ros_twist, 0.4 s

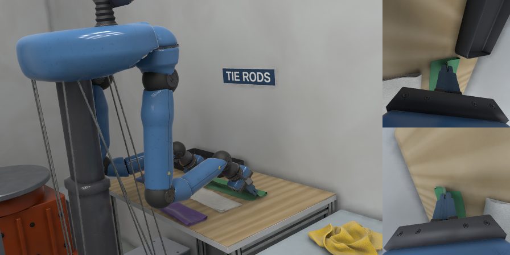R 486 -175 893, 66 0 -75, -75 0 -66, 2. L 473 89 894, 67 -1 -75, 75 0 67, 3. Base. Camera -686 -1379 1544, 58 78 -22, 79 -61 -9

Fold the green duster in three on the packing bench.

right_twist: {linear: {x: -0.034, y: 0.001, z: -0.024}, angular: {x: 0.00, y: -0.13, z: 0.00}}
right_gripper: {position: 0.000}
left_twist: {linear: {x: -0.035, y: -0.001, z: -0.024}, angular: {x: 0.00, y: -0.13, z: -0.02}}
left_gripper: {position: 0.000}
cmd_vel: {linear: {x: 0.000, y: 0.000}, angular: {z: 0.000}}
